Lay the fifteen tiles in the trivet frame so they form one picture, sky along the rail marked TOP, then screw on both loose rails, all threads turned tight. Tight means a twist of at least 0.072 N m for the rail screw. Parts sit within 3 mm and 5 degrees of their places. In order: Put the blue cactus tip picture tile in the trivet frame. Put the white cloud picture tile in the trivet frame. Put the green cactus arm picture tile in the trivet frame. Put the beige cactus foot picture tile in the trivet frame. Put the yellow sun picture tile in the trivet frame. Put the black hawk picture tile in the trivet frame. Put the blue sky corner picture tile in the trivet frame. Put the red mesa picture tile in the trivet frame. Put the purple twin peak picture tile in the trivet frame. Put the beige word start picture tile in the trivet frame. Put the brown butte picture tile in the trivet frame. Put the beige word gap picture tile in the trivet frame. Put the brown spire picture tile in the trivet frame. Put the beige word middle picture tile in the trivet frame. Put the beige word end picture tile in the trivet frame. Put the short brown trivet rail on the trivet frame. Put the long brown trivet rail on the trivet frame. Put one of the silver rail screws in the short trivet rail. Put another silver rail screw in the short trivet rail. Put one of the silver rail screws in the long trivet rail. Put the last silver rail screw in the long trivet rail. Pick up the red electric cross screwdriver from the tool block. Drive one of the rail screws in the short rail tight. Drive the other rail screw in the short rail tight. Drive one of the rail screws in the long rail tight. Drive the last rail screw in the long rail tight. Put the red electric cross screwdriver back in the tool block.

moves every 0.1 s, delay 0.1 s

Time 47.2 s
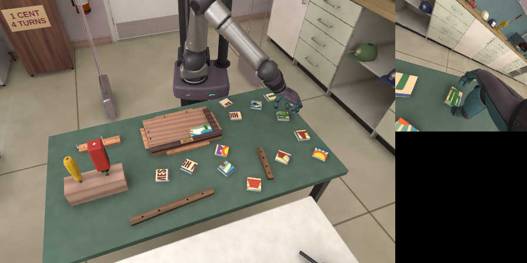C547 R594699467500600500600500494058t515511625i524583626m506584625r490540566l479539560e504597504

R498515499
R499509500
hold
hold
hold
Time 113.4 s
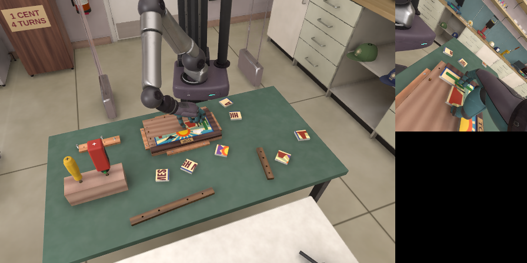C547 R494698449518598506593481531058t515510625i524584625m507583625r490541564l478540557e457605507

Rr500500502
R501499501l500500501
R497500500
R493499499
R492495498
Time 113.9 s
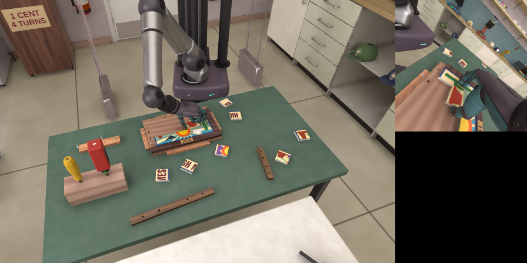C547 R495698449518598506593481531058t515510624i524584625m507583625r490541566l479539559e457605507

R494490498500500501500
R502484493499503504500
R513481485497508507500
R528485472497515509500
R541490461498521509500
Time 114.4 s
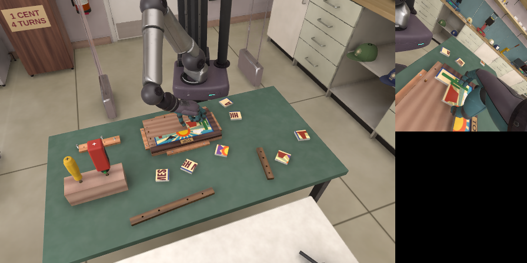C547 R496694445513599504596487525058t515510625i524584625m507583625r490541566l478539559e461602508

R550495452499526508500
R554497448499528507500
R554499447499529506500
R552501449499527506500
R544505457499523505500
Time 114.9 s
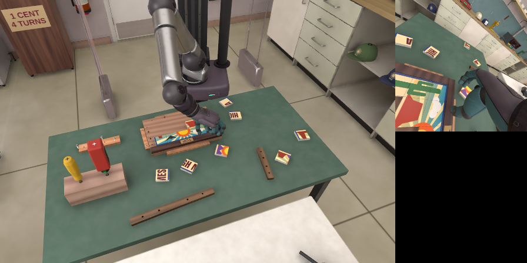C547 R514693426503600501600497491058t515510625i524584625m507583625r490541566l478539559e469602501

R533510468499518504500
R520511481
R510509490
R503506496
R501503499500501500500
